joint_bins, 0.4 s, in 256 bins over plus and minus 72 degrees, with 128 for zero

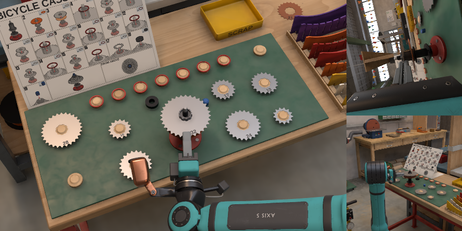R joints -65 -21 140 -96 79 30, 420 256 114, 98 -21 0, 0 0 -100, 1. Camera -157 408 1143, 53 -11 -84, -24 -97 -2

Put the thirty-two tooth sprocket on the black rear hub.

128 129 129 128 128 130 0
